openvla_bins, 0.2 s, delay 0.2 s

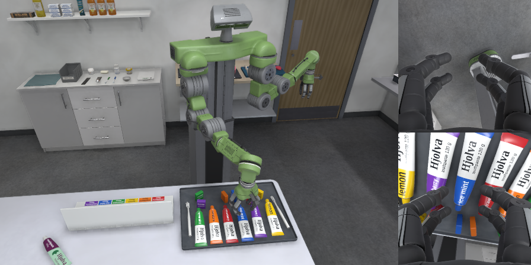R 189 318 1182, 0 79 62, -93 23 -28, 46, tips 18 -31 147, 18 31 147, -18 31 147, -18 -31 146. L 708 -255 1867, 1 84 55, -10 54 -83, 40, tips 18 28 147, 18 -28 147, -18 -28 146, -18 28 147. Base. Camera 1005, -1 -84 -55

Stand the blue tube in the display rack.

128 128 129 128 130 128 92 128 128 128 128 128 128 128 128 128 128 128 128 128 128 128 128 128 128 81 128 128 128 128 128 128 128 128 128 128 128 128 128 128 128
